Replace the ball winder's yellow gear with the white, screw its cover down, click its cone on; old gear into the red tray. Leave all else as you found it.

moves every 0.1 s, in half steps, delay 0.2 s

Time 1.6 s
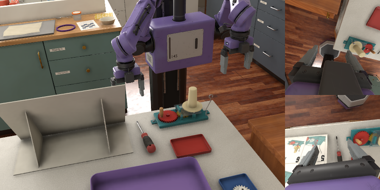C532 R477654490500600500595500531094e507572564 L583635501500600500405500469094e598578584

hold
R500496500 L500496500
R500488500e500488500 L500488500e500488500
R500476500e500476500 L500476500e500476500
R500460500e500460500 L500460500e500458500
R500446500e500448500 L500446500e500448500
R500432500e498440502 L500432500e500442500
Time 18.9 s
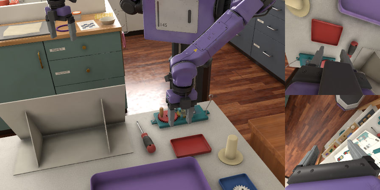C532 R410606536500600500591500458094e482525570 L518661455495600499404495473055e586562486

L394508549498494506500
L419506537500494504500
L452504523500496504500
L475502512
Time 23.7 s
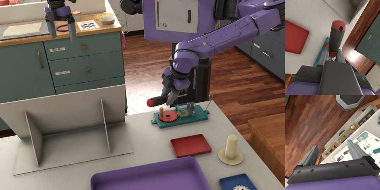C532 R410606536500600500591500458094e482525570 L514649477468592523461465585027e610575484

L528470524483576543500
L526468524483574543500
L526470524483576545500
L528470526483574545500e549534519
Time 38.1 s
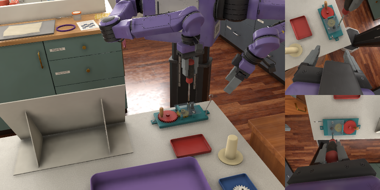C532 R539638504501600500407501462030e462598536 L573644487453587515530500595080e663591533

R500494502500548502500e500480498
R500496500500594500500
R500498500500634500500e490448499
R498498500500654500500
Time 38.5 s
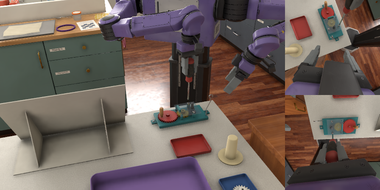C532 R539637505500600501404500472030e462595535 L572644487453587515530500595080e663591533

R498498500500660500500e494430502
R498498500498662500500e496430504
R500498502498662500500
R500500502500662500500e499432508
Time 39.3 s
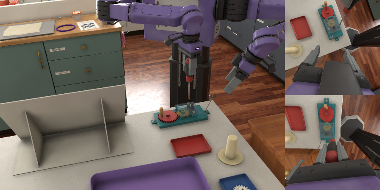C532 R539637505500600500479500598030e461574537 L572644487453587515530500595080e663591533

R500498500500662500500
R500498500500662500500e529432518
R500500500498662500500
R500500500498664500500e535432522
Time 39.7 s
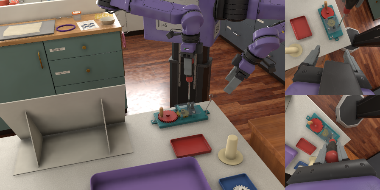C532 R539637505500600500560500580030e465563539 L572644487453587515530500595080e663591533

R498500500498664500500
R500498500500662500500e542438527
R498498500500662500500
R500498500500662500500e552442534
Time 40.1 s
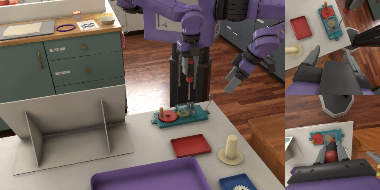C532 R539637505499600499600501507030e470552543 L572644487453587515530500595080e663591533

R498498498498662500500
R500498498498654500500e556450536
R500498498498616500500
R500502500
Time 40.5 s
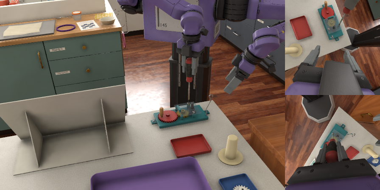C532 R539637505499600500571501429030e479543548 L573644487453587515530500595080e663591533

R498510500
R498516500
hold
hold
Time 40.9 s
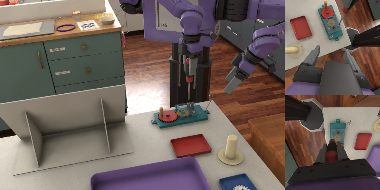C532 R539637505499600500538500407030e482541550 L573644487453587515530500595080e663591533

hold
hold
R500508500500452500500
R500508500500404500500e464532476
R500508500500362500500e446548464
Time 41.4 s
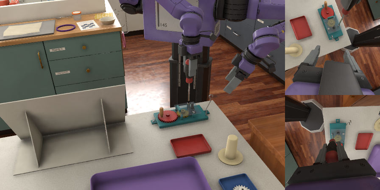C532 R539638505500600500538500407030e482542550 L573644487453587515530500595080e663591533

R500508500500344500500e438560462
R498508500502338498500e438566462
R498506500502336498500e442570464
R500506500502336498500
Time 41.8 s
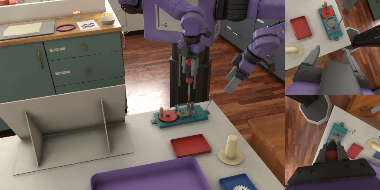C532 R539638505499600499587501450030e474548545 L573644487453587515530500595080e663591533

R500506500502334498500e452576469
R500508500502334498500
R500508500502334498500e460582473
R500508500504336498500e463584478
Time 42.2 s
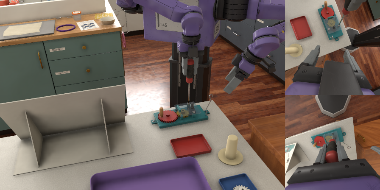C532 R539638505499600499595502532030e467558541 L572644487453587515530500595080e663591533

R500508502504336498500e467586480
R500508502504336498500e473586482
R500508502504336498500e479584485
R500508502504334498500e485582487
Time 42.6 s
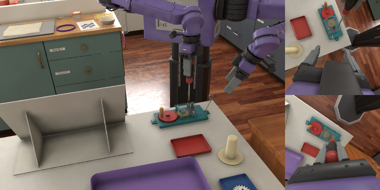C532 R539638505499600498538502593030e463569538 L573644487453587515530500595080e663591533

R500508502504334498500e491578489
R500508502504334498500e493582491
R500508502504336498500e496580494
R500508502504336500500e500580496
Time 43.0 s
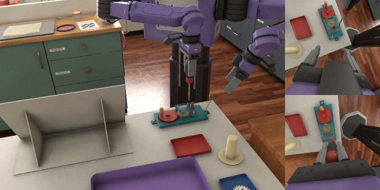C532 R539638505500600498454501589030e461580536 L573644487453587515530500595080e663591533

R500508502504336500500e504578498
R500508502504334500500e510576499
R498508502504342500500e510568501
R498508502504382500500e506552502
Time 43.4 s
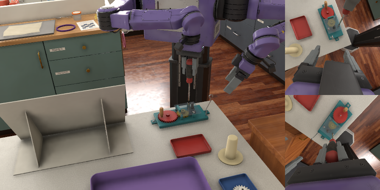C532 R539638505500600499403500524030e461591535 L573644487453587515530500595080e663591533

Re504534502
hold
hold
hold
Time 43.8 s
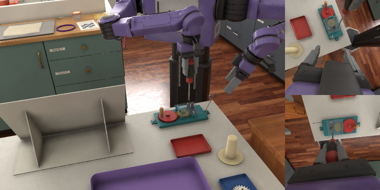C532 R539638505500600499406500465030e462597536 L573644487453587515530500595080e663591533

hold
R498498502
R498490502
R498488502
R498488502502506500500
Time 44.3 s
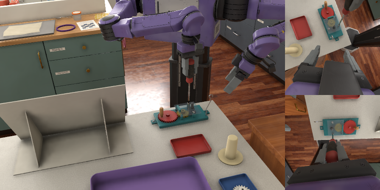C532 R539638505501600499407500463030e462597536 L573644487453587515530500595080e663591533

R500494502502546500500e500478498
R500498500500594500500
R500500500500634500500e492446497
R498500500500652500500
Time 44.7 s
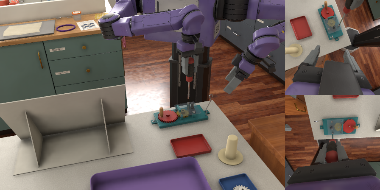C532 R539636505500600501404501472030e462594535 L572644487453587515530500595080e663591533

R498498500500658500500e494432504
R498498502500662500500e496428506
R500498500500662500500e504428506
R500498500500662500500e505430508
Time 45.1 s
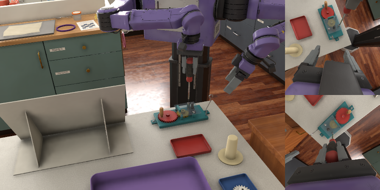C532 R539637505501600500412500548030e460583536 L572644487453587515530500595080e663591533

R500498500500662500500e507430511
R500498500500662500500
R500498500500662500500e517428513
R500498500500664500500
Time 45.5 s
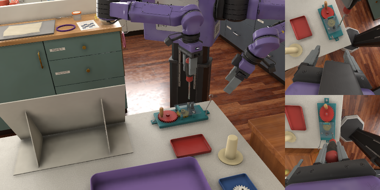C532 R539636505501600500478500598030e461573537 L573644487453587515530500595080e663591533

R500498500500664500500e525430518
R500498500500664500500
R500500500500662500500e533434522
R500498500500662500500
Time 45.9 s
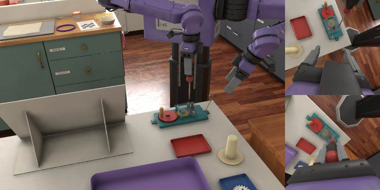C532 R539636505500600500560500580030e465561540 L572644487453587515530500595080e663591533

R500500500500662500500e542436527
R500498500500662500500
R498498500500662500500e550440531
R498498500498662502500
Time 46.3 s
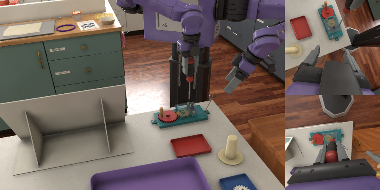C532 R539637505500600500600500507030e471551544 L572644487453587515530500595080e663591533

R498498500498662502500e558446536
R498498500498654502500
R500500500500616500500
R500502498
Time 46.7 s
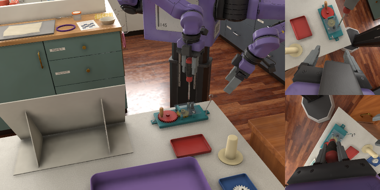C532 R539637505499600500571501429030e480542549 L572644487453587515530500595080e663591533

R500510498e506500500
R498516500e495510492
R498514500e493512491
R500508502500492500500e487512489
